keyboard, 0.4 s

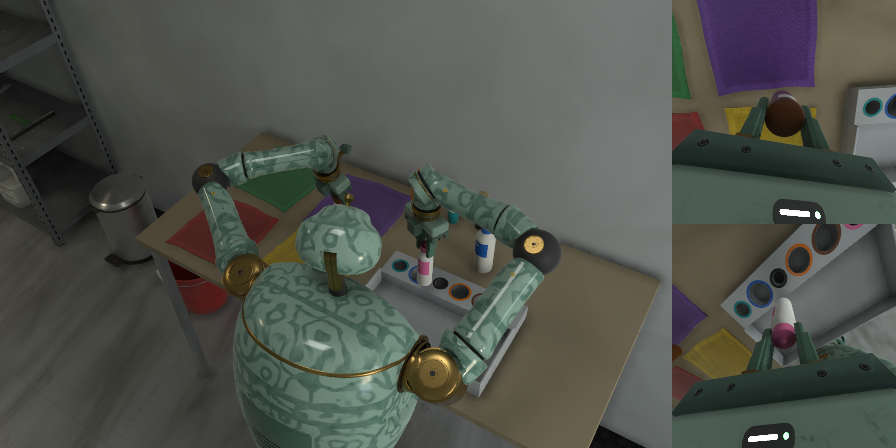R 127 1158 1090, 0 100 1, 52 1 -86, 29. L -84 1216 1347, 18 97 17, 63 2 -78, 43. Base. Camera 1379, -6 70 72, 100 8 0

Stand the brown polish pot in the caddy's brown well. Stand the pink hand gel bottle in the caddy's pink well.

R> d78 f3 s31 e7 x4 L> d50 s38 e4 x4
